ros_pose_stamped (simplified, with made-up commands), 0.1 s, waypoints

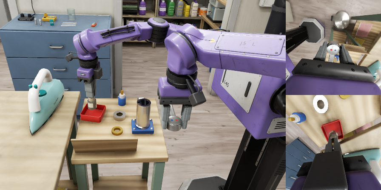R 638 -167 110, 0 0 -100, 46 89 0, 8. L 430 192 230, 0 0 -100, 99 -13 0, 41. Base. Camera 631 648 623, -20 -82 -54, -98 21 5
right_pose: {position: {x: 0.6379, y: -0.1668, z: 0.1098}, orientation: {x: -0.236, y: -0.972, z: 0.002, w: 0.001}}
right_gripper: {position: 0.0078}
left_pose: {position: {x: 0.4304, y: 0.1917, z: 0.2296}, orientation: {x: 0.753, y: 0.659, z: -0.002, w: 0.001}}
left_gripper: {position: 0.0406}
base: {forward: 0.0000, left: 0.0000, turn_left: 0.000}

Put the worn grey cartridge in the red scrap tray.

right_pose: {position: {x: 0.6360, y: -0.1664, z: 0.0908}, orientation: {x: -0.232, y: -0.973, z: 0.001, w: 0.000}}
right_gripper: {position: 0.0000}
left_pose: {position: {x: 0.4300, y: 0.1913, z: 0.2300}, orientation: {x: 0.751, y: 0.661, z: 0.001, w: 0.000}}
left_gripper: {position: 0.0306}
base: {forward: -0.0004, left: 0.0000, turn_left: 0.000}
